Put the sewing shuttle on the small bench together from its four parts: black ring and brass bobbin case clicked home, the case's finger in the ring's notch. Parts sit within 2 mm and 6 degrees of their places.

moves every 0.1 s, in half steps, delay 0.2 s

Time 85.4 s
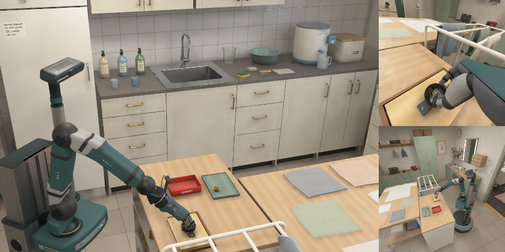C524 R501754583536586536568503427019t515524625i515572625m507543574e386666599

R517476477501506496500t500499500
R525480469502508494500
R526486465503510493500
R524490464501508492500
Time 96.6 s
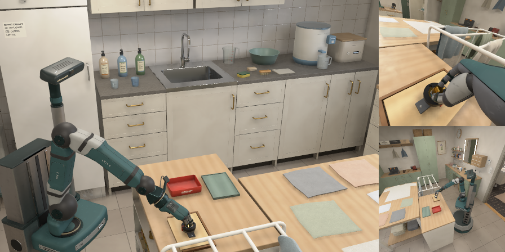C524 R501756583534588533572499431009t515530625i515564626m507545563e386666599

R504502500499498508500
R502502501
R501502503
R503502503500500500500
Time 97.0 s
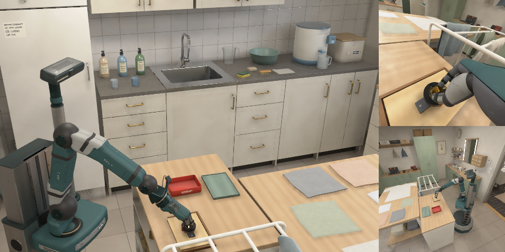C524 R501756583529590534573503432009t515530625i515564626m507545563e388667598

R500502504499498502500
R500500504497496503500
R503500503493490506500
R506500502490486509500
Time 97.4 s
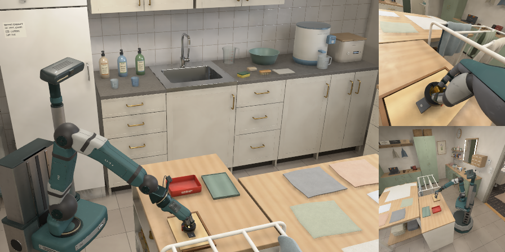C524 R501757583527590534574503432009t515531625i515564626m507545563e388667598

R506500502488482510500
R506500502485478511500
R503500503483476511500
R503500503483476511500
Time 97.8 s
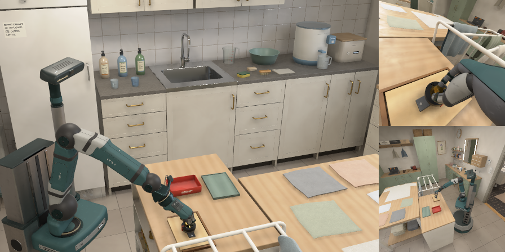C524 R502757584517594528581503442009t515530625i515564626m507545563e391667598

R503500503489484507500
hold
hold
Rt500507498i501493498
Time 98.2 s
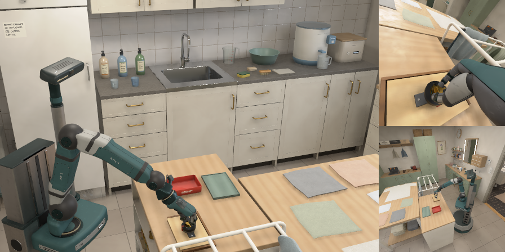C524 R502757584509597522587503452009t516530625i515564626m507544563e392668598

Rt500502499i500498499
R500502500t500499500i500501500
Rt500497500i500503500
Rt500495500i500506500
